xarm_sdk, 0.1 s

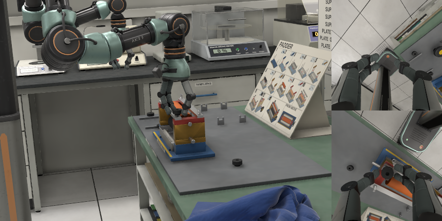R 354 -327 975, 0 0 -100, -45 89 0, 32, tips 0 -25 145, 12 24 147, -12 24 147. L 380 333 1017, 0 0 -100, 59 -81 0, 32, tips 0 25 146, 12 -24 147, -12 -24 147. Base. Camera -188 -1747 1332, 33 92 -23, 94 -35 -5
right.set_servo_cartesian([354.3, -327.3, 974.8, 179.9, 0.1, -153.0])
right.set_gripper_position(213)
right.move_thumb(0.0, -24.9, 145.1)
right.move_index(11.5, 24.0, 146.7)
right.move_middle(-11.5, 23.7, 146.7)
left.set_servo_cartesian([380.4, 333.2, 1017.3, -180.0, 0.0, 35.9])
left.set_gripper_position(218)
left.move_thumb(0.0, 25.2, 145.9)
left.move_index(11.5, -24.5, 146.8)
left.move_middle(-11.5, -24.1, 146.6)
base.move(0.0, 0.0, 0.0)

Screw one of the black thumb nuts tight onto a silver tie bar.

right.set_servo_cartesian([355.4, -327.4, 975.0, 180.3, -0.2, -123.5])
right.set_gripper_position(212)
right.move_thumb(0.0, -25.0, 145.1)
right.move_index(11.5, 23.6, 146.0)
right.move_middle(-11.5, 23.8, 146.6)
left.set_servo_cartesian([380.4, 333.3, 1017.2, -179.9, 0.0, 35.9])
left.move_index(11.5, -25.1, 146.8)
left.move_middle(-11.5, -24.2, 146.6)
base.move(0.0, 0.1, 0.0)
